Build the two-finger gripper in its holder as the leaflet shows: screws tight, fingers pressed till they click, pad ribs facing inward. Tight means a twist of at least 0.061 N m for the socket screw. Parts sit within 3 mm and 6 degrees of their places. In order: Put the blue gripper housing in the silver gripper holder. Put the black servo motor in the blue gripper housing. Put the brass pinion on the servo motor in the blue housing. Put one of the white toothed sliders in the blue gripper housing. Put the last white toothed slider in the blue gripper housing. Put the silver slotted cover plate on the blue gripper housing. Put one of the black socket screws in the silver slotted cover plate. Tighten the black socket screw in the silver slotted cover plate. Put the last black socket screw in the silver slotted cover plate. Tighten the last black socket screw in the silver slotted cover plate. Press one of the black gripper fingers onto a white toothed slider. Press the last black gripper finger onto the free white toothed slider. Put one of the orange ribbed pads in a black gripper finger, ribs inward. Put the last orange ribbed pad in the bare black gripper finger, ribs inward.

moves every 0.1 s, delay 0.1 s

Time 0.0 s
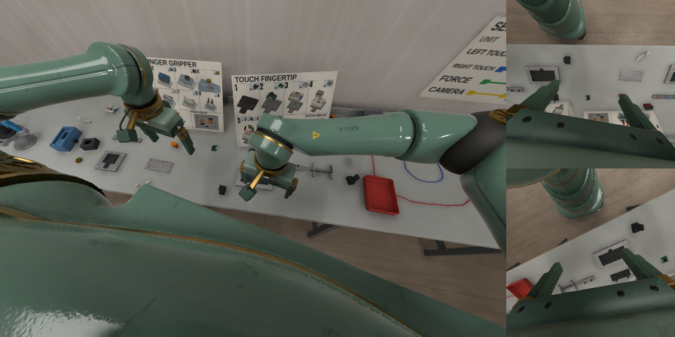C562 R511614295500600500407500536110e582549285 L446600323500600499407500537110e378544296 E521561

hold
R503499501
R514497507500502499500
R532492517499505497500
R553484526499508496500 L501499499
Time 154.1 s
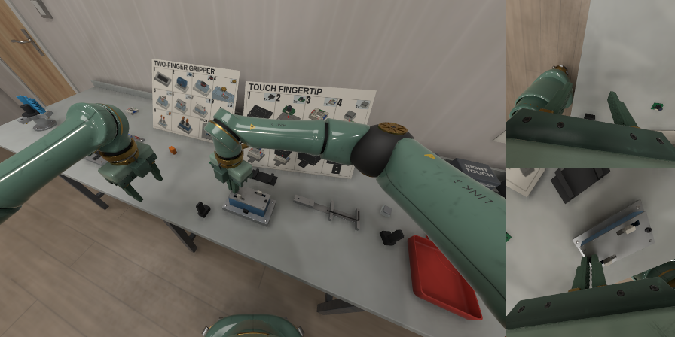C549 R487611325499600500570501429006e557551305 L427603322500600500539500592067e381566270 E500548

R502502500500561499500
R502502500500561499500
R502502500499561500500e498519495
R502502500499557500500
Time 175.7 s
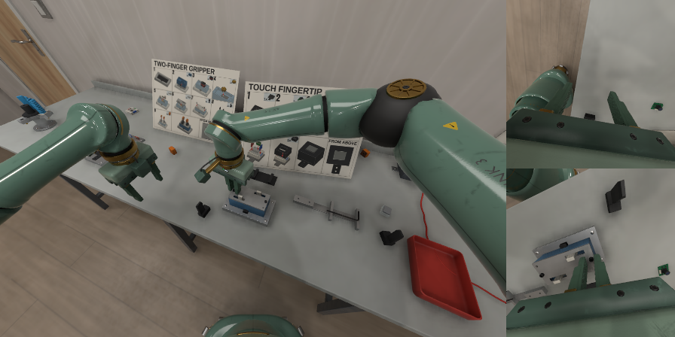C549 R488611325501600500412501548014e553534305 L427604322500600500539500592067e380566270 E500548

R501501499500548500500e504509501
R501500499500559500500
R501500499500562500500
R501500499500562500500
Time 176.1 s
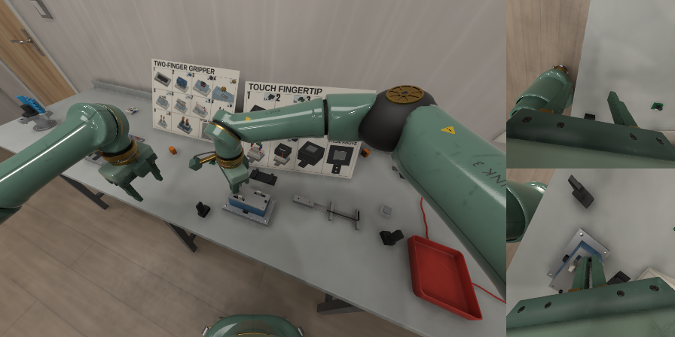C549 R487611325501600500460501592007e554536305 L427603322500600500539500592067e380566270 E500548

R501500500500562500500
R501500500500561500500
R501500501500561500500
R501500501500560499500
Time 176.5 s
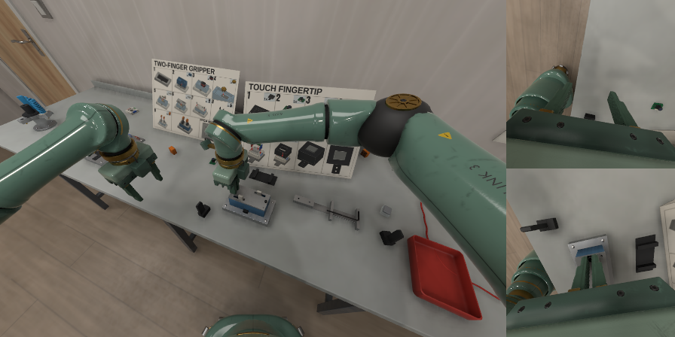C549 R487611325500600500547500588007e556539306 L427603322500600500539500592067e381566270 E500548

R501501501500561499500
R502501501500561499500e502513500
R502501501501562499500
R502501501500562499500
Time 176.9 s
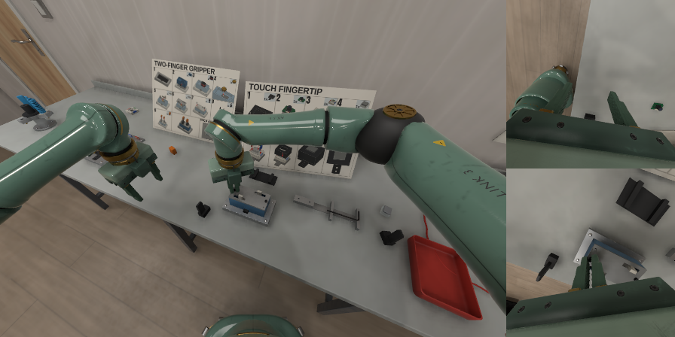C549 R487611325500600499598500520006e556543306 L427603322500600500539500592067e381566270 E500548

R503501501500562499500
R503501501500562499500
R504501501500561499500
R504502501500561499500
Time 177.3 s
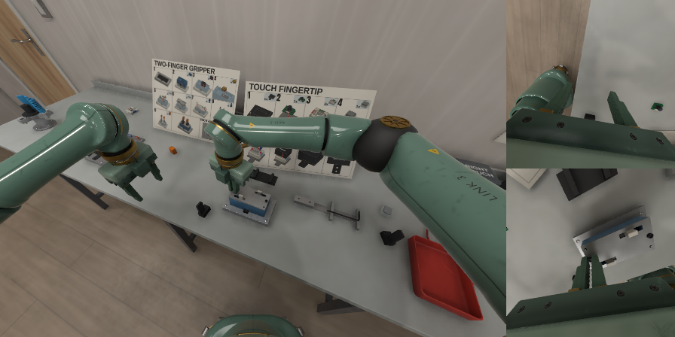C549 R487611325500600500577500436006e557548305 L427603322500600500539500592067e381566270 E500548

R504502500500562499500e501517497
R504502500500562499500
R505502500499561499500
R505502500499561499500
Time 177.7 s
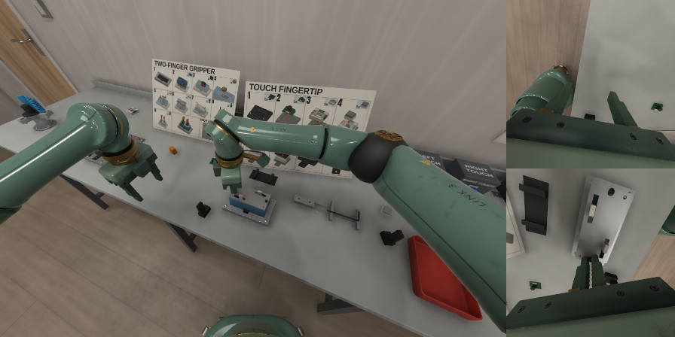C549 R487611325499600500499500400006e557554304 L427604322500600500539500592067e381566270 E500548

R505502499499557498500
R505502499499537498500
hold
R505502499500503499500
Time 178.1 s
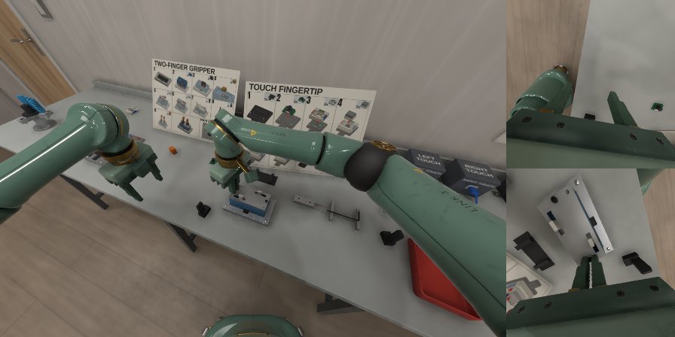C549 R487611325500600500439500421006e557559303 L427604322500600500539500592067e381566270 E500548

hold
hold
R506503498499475498514
R506504498499450498508
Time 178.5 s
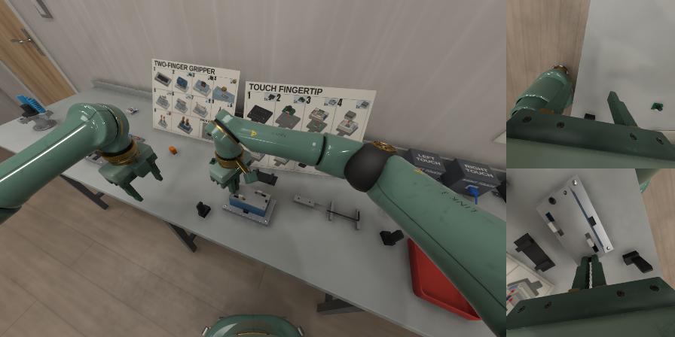C549 R487611325499600501440500420006e557559303 L427604322500600500539500592067e381566270 E500548

R505502499499438499500
R501502499499438499500
R498502499499438500500
R498501499499437500500
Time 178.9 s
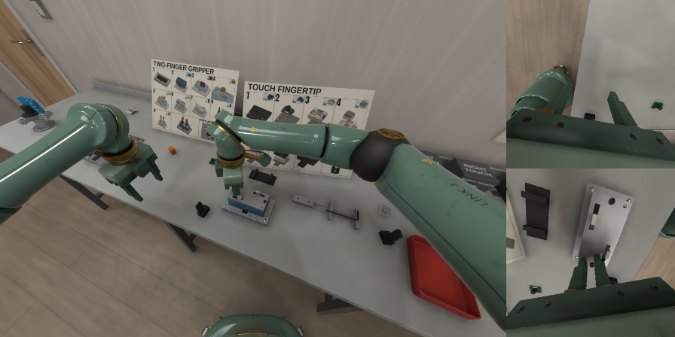C549 R488612326501600499533499405014e557552305 L427604322500600500539500592067e380566270 E500548

R498501498499437500500
R498501498499438501500
R498501497499438501500e499493501
R500500497499439501500
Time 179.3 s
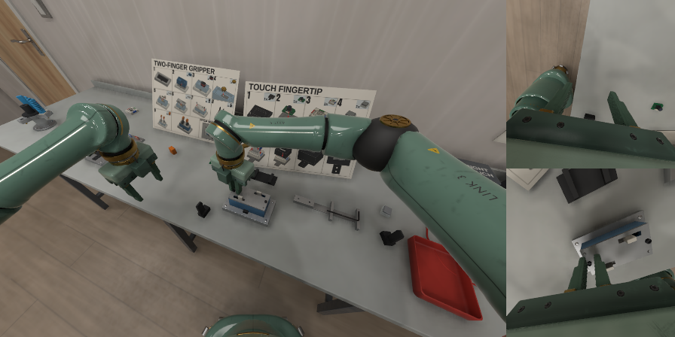C549 R488612325501600499594499466015e557547305 L427604322500600500539500592067e381566270 E500548

R500500498499438501500
R501500499500438500500
R501500499500439500500
R501500499500438500500
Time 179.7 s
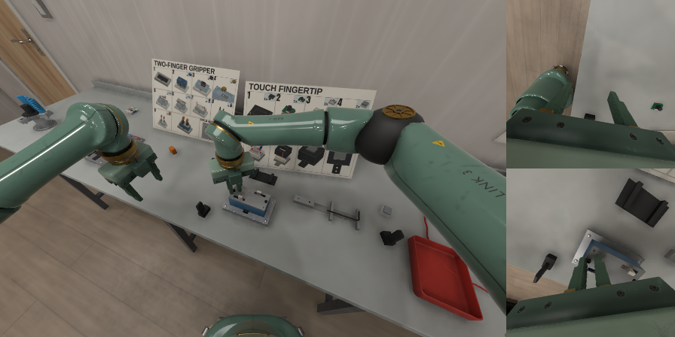C549 R488612325501600500585499552014e556542306 L427603322500600500539500592067e381566270 E500548

R501500499499438501500
R500500499499438501500
R498500500499438501500
R496501500500438501500
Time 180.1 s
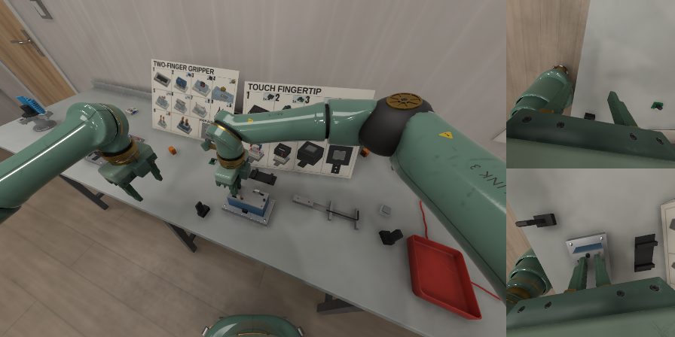C549 R488612325501600499524501597014e555539306 L427603322500600500539500592067e380566270 E500548

R498500500500439501500
R499500500500439501500
R498500501500438501500
R498502499500440500500
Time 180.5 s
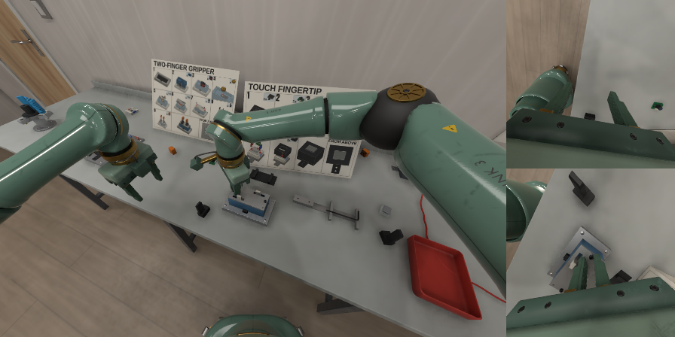C549 R488612325501600499432501574014e554535305 L427603322500600500539500592067e380566270 E500548

R500500499500461500500
R500500499500488500486
R500500499500522500500
R501500498499548500500e503509501
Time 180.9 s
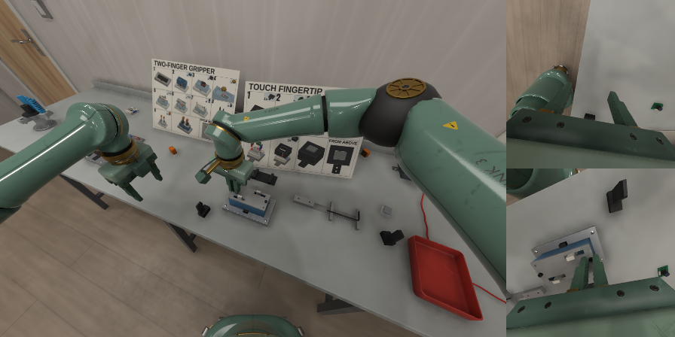C549 R488612325501600500418501557007e553534305 L427603322500600500539500592067e381566270 E500548

R502500498500560500500
R502500498500562499500
R502500499500563499500
R502500499500562499500
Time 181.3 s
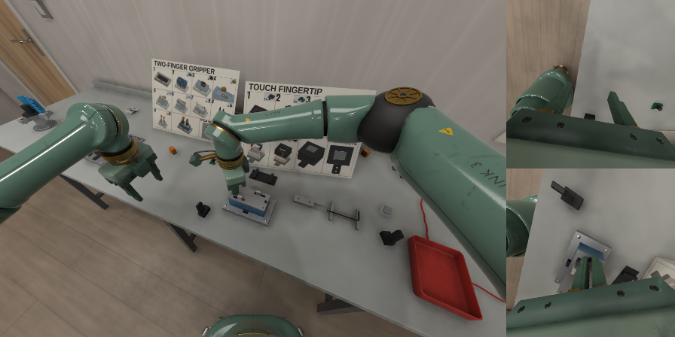C549 R488612325501600500479501598007e554537305 L427603322500600500539500592067e381566270 E500548

R502500499500563499500
R502500500500559499500
R502500500500545499500
R503500500500531499500
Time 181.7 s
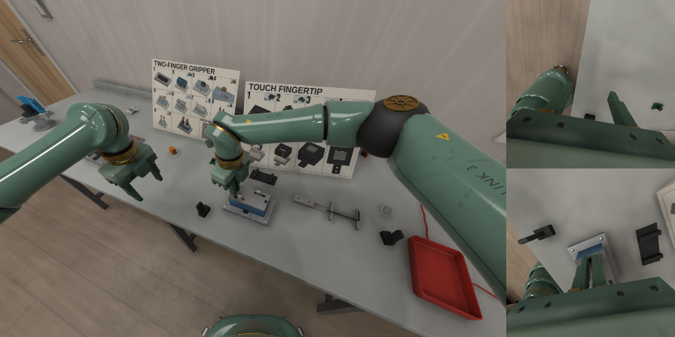C549 R488612325501600499560500580007e555539306 L427603322500600500539500592067e381566270 E500548

R503500500500524499500
R503500501501521499500e502507500
R503500501501521499500
R503501501500524499500
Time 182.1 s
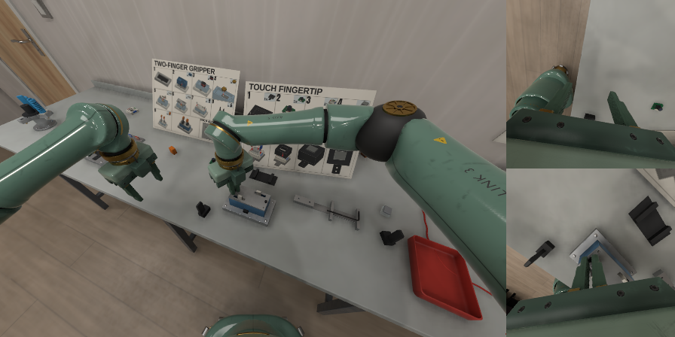C549 R487612325501600499583500556007e556542306 L427604322500600500539500592067e381566270 E500548

R503501501500538499500
R504501501501553499500
R504501501501560499500
R505501501500559499500
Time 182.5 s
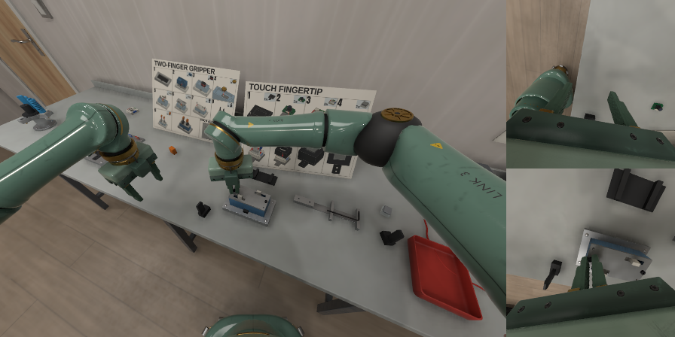C549 R487612325500600500600500500007e556544305 L427604322500600500539500592067e381566270 E500548

R505501501500546499500
R505501501500532498500
R506501501500524498500
R506501501500522498500
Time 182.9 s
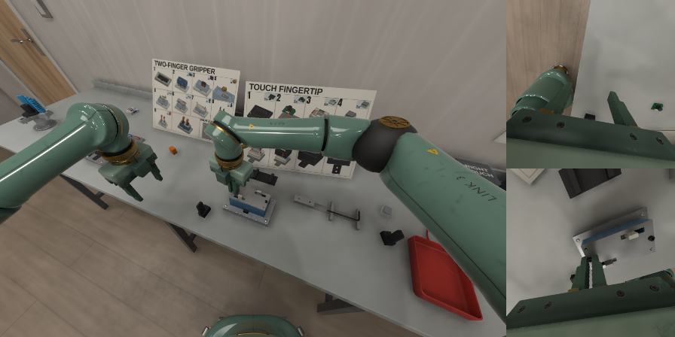C549 R487612325500600499584500445007e557548305 L427604322500600500539500592067e381566270 E500548

R506501501500522498500
R506502501500522498500
R506502501500522498500
R506502501500521498500
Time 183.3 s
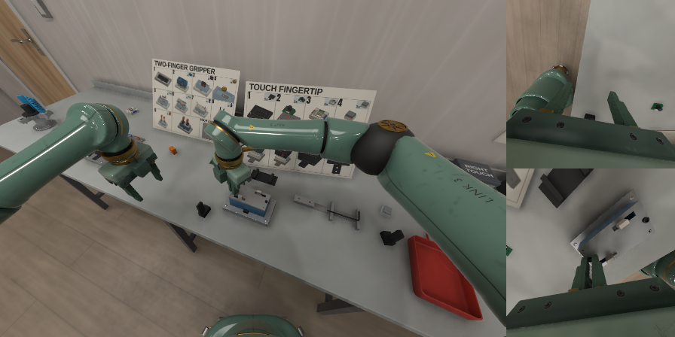C549 R487612325500600499564500423007e557550305 L427604322500600500539500592067e381566270 E500548

R507502500500522498500
R507502500500522498500
R507502500500522498500
R507502500500522498500
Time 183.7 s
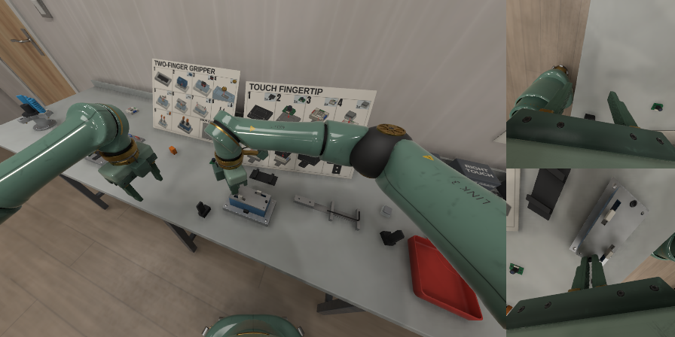C549 R487612325500600500539500408007e557551305 L427604322500600500539500592067e381566270 E500548

R507502500500522498500
R507502500499521498500
R501499499500493500500
hold
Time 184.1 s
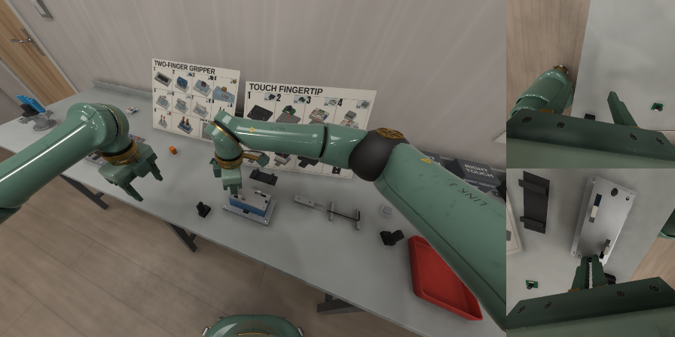C549 R487612325499600500514500401007e557553304 L427604322500600500539500592067e381566270 E500548

hold
hold
R502500500
R502499500500505500500
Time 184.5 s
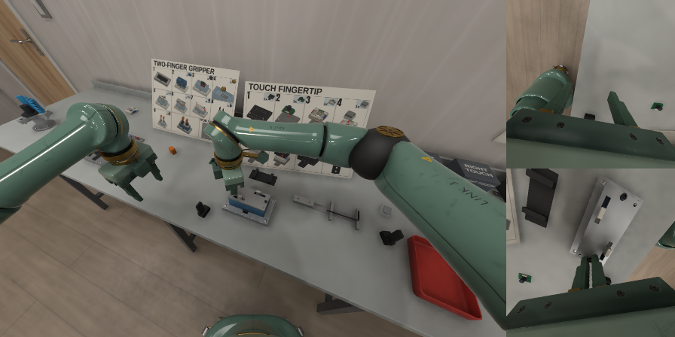C549 R486612325500600500527500404007e557552304 L427603322500600500539500592067e381566270 E500548

R503499501500514499500
R503499501500522499500
R503500501500524499500
R502500501500518500500
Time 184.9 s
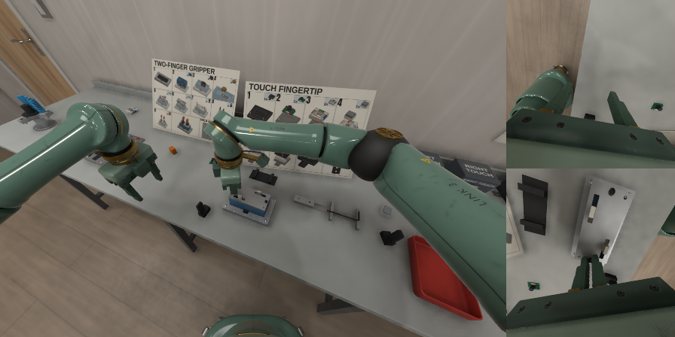C549 R487612325500600500503500400007e557553304 L427603322500600500539500592067e381566270 E500548

R502500500500510500500
hold
hold
R501499499500500500500
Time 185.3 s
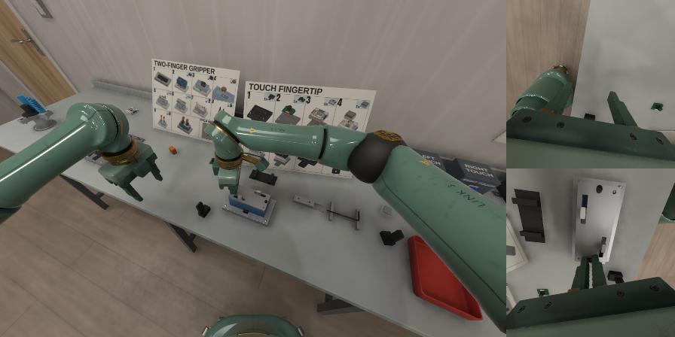C549 R486612325500600500496500400007e557554304 L427604322500600500539500592067e381566270 E500548

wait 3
R501499500500500500515 L495499499
R501498500500500500506 L487499499
R501491500500501499500 L474499499
R499483500499500499500 L465500500
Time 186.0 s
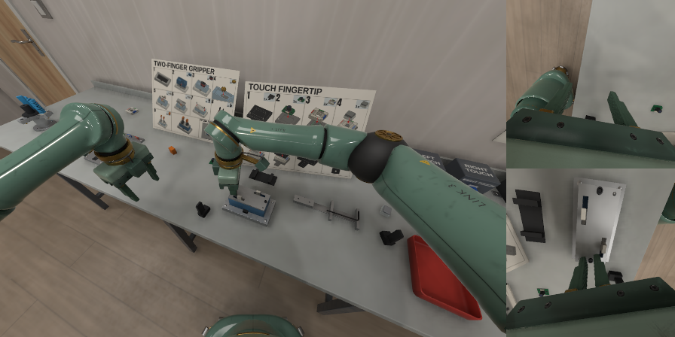C549 R487610325500600500495500400013e557553304 L422603322500600500539500592067e378565267 E500548

R490472497500492500500 L469499500
R481467492500481500527 L480499499
R475475489500466500500 L491499499
R472488488500454500500
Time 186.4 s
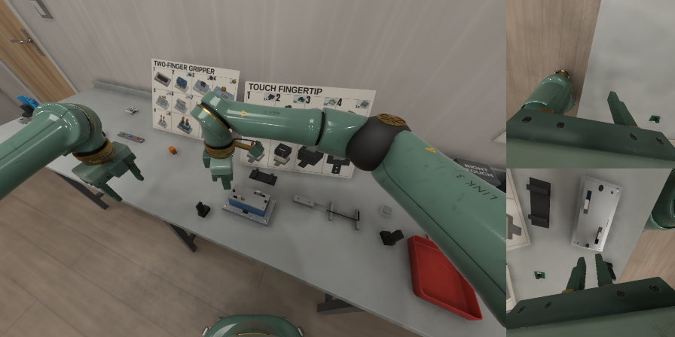C549 R480599323500600500522500402040e551544305 L412603322500600500539500592067e375563262 E500548

R472497489500449500500 L500500500
R473500490500450500500
R475503490500456501500
R479506491500466501500
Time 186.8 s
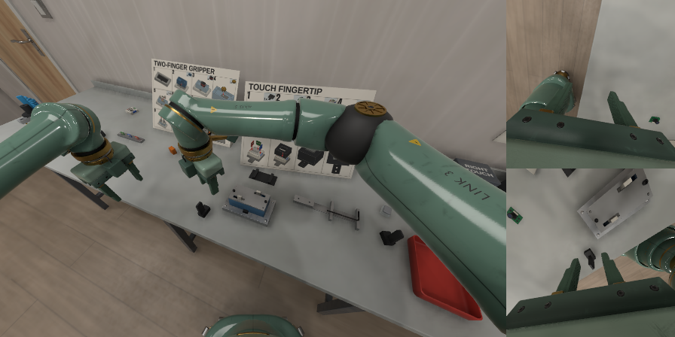C549 R470599319501600500575499434040e542541303 L412603322500600500539500592067e375563262 E500548

R486509494500480501500
R492510496 L500499500
R497507498
R500502499501500500500
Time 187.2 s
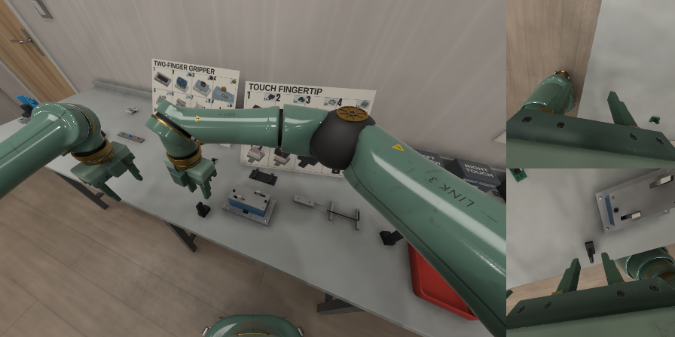C549 R465603317501600499589499455040e536541301 L412603322500600500539500592067e375563262 E500548

hold
R500499500
hold
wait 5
R500506499
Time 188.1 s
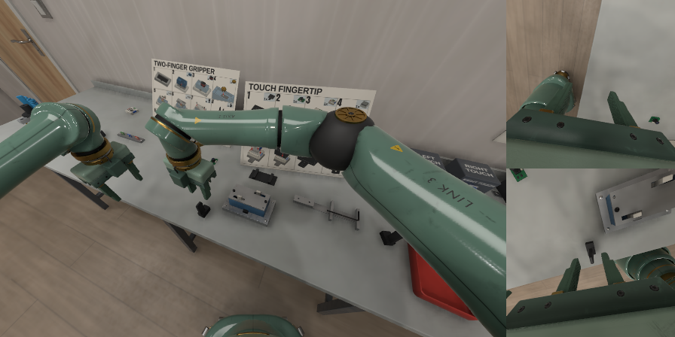C549 R464603317501600500589500455040e535542301 L412603322500600500539500592067e375563262 E500548

R499513499
R498519499
R499522499
R500530499
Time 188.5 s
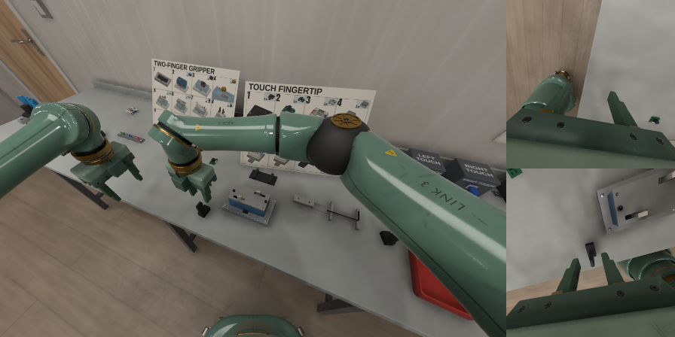C549 R464609316501600500589499455040e534546300 L412603322500600500539500592067e375563262 E500548

R501536500
R500532500
R500523499
R500513499
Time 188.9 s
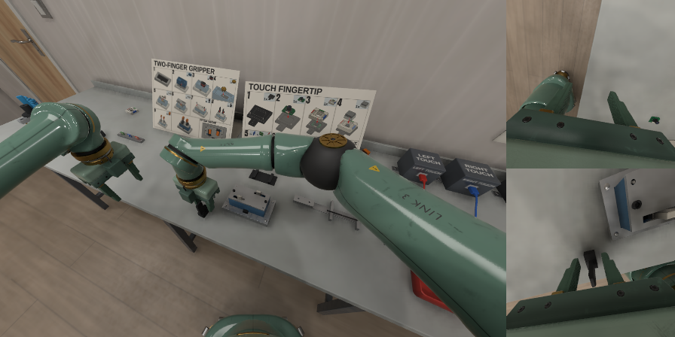C549 R464621316501600500589499455040e533553299 L412603322500600500539500592067e375563262 E500548

R501507500
R501503500
hold
hold
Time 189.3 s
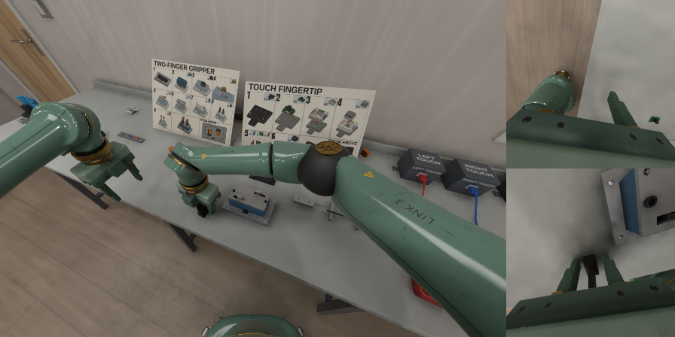C549 R464625316500600500589500455040e533555298 L412603322500600500539500592067e375563262 E500548

R500499499500500500460
hold
hold
hold
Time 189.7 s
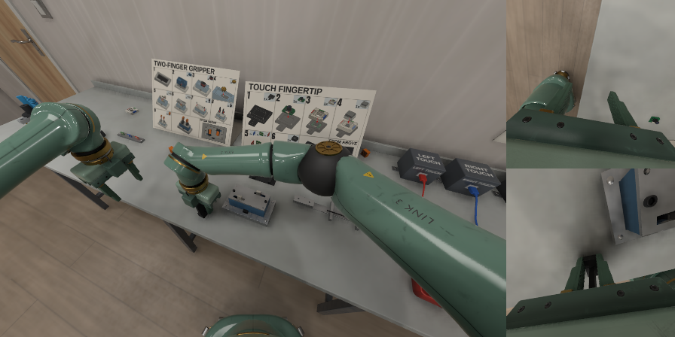C549 R464625316500600500589500455021e533555298 L412603322500600500539500592067e375563262 E500548

hold
hold
R500491500
R500480500
R500463500
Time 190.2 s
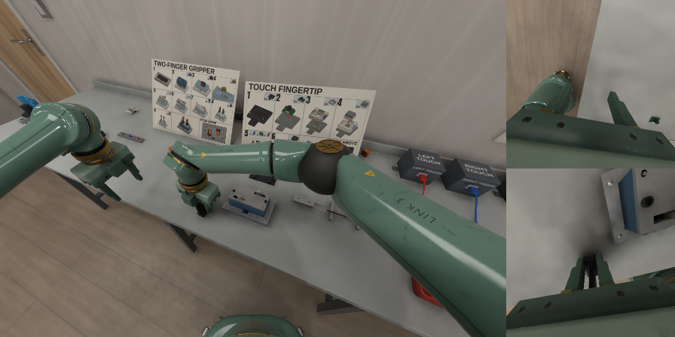C549 R464623316500600500589500455021e533554299 L412603322500600500539500592067e375563262 E500548

R502449499e508473506
R515446501499499501500
R530452503499498501500
R547468506499497500500
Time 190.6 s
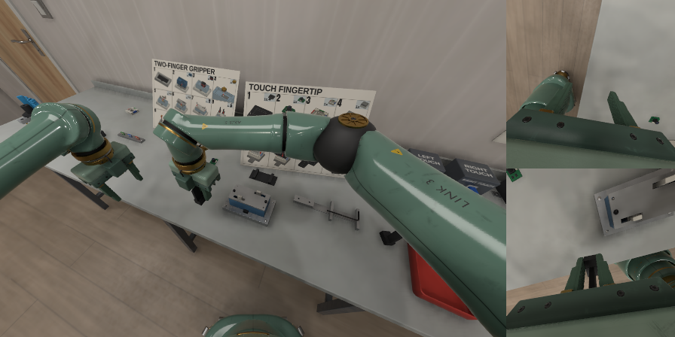C549 R468603317499600500590501456021e538544302 L412604322500600500539500592067e375563262 E500548

R558484507500497499500
R564496507500497499500
R564502506499497500500
R554509505499497500500
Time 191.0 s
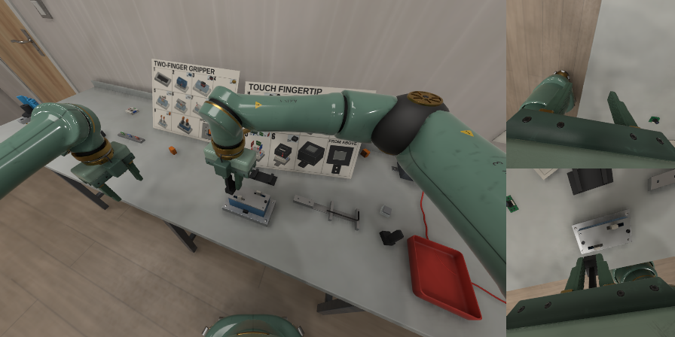C549 R491597320499600500591501460021e560538306 L412603322500600500539500592067e375563262 E500548

R542514504
R524515502
R511513501
R503508500
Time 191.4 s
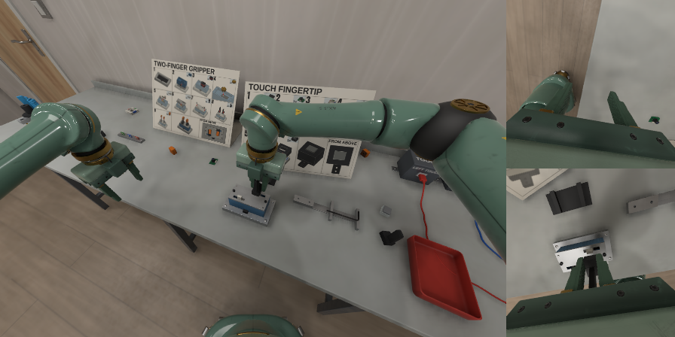C549 R506603321499600499592501462021e577540304 L412603322500600500539500592067e375563262 E500548

hold
hold
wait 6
R500500500500499500500
R499502500
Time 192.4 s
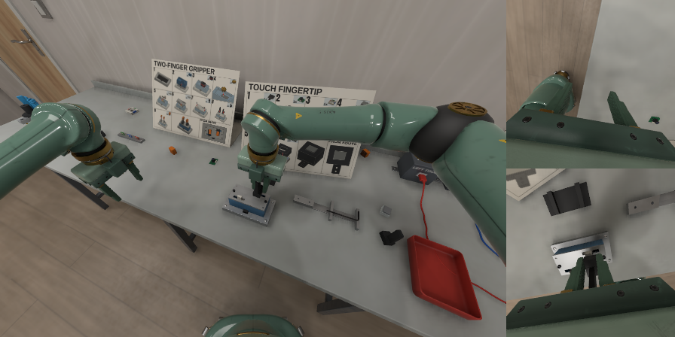C549 R506604321499600499592500462021e577542304 L412603322500600500539500592067e375563262 E500548

R497504500500499500500
R497505500500498500500
R498505500
R500504500
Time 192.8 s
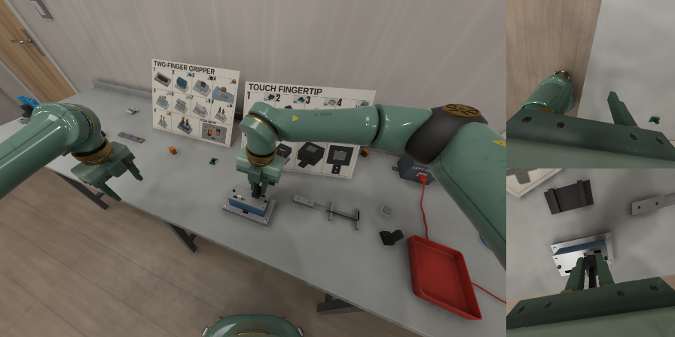C549 R505606322499600499593500464021e576542304 L412603322500600500539500592067e375563262 E500548

R500504500
R500505500
R501506499
R502506499
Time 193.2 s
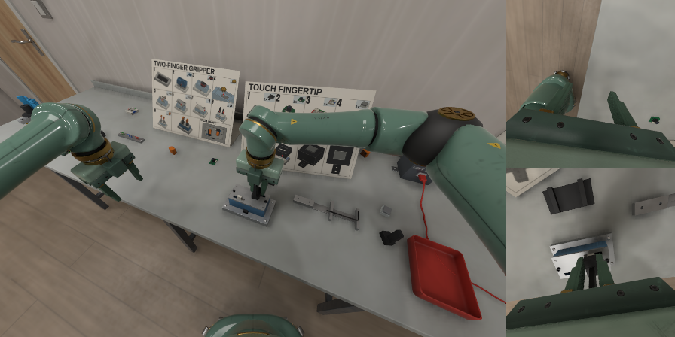C549 R505608322499600499593500464021e576544304 L412603322500600500539500592067e375563262 E500548

R502505499
R501505499
R500505499
R500504499
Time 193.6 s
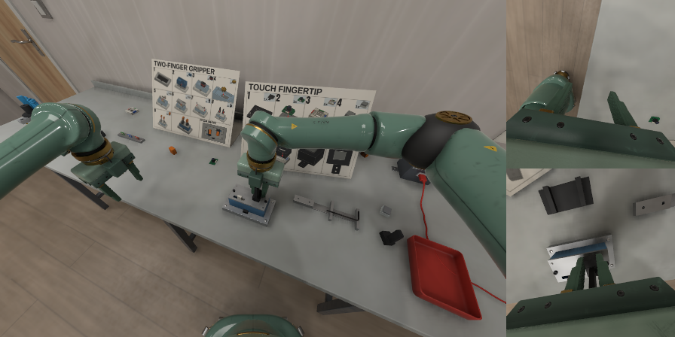C549 R506611322499600499593500464021e576545304 L412603322500600500539500592067e375563262 E500548

R500503499
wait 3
R501501499
R502501498
hold
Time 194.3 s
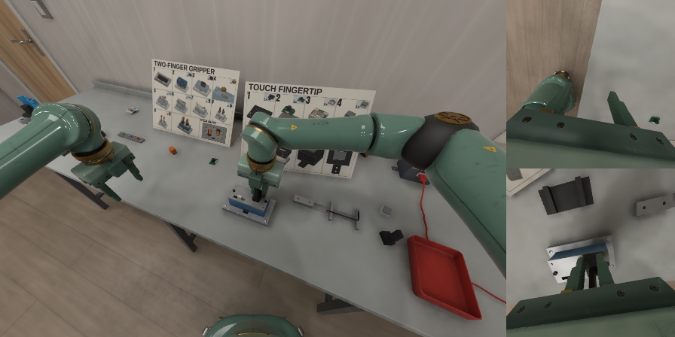C549 R506611322499600499593501464021e577545304 L412604322500600500539500592067e375563262 E500548

R501501499500500499500
R501500499
hold
R501501499500500500515
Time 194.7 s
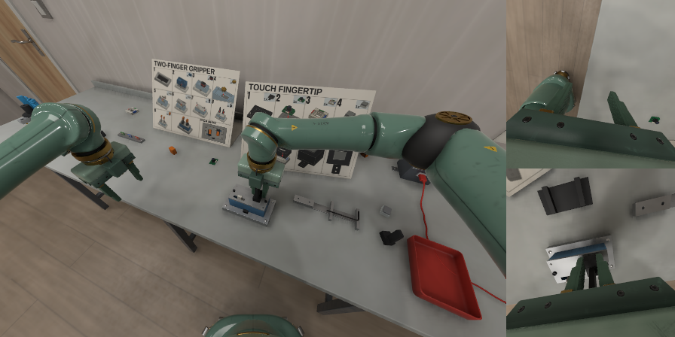C549 R506611321500600500593500464021e577545304 L412604322500600500539500592067e375563262 E500548

R500501499500500500508
hold
hold
R500497500
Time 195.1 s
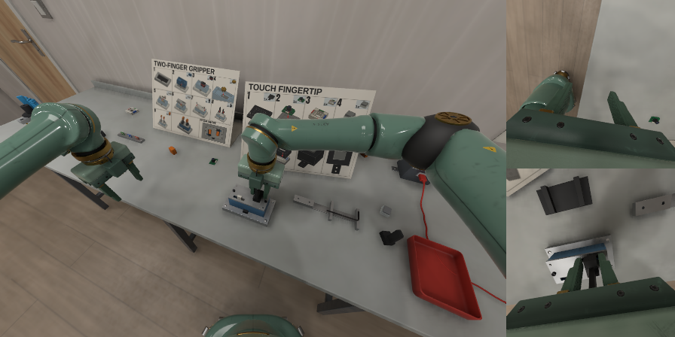C549 R506611321500600500593500464029e577546304 L412603322500600500539500592067e375563262 E500548

R501490500
R500478499
R500461499
R506452497
